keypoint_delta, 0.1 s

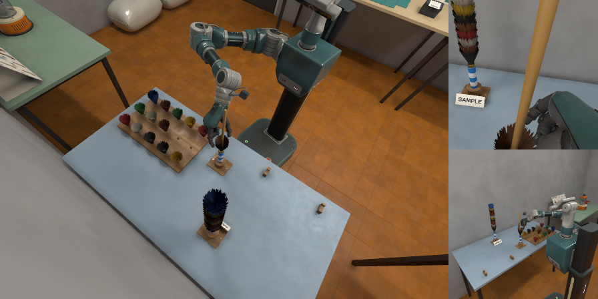R 31 690 439, 28 89 -36, -78 0 -62, 44, tips 15 7 125, 15 87 126, 6 43 74, -10 40 66, -22 39 59. Base. Camera 898, 6 87 49, 100 -6 0

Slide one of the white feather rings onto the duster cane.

R474498528500501494488500495t500499500i500500500m500500499r500500500l500500499 B500500500
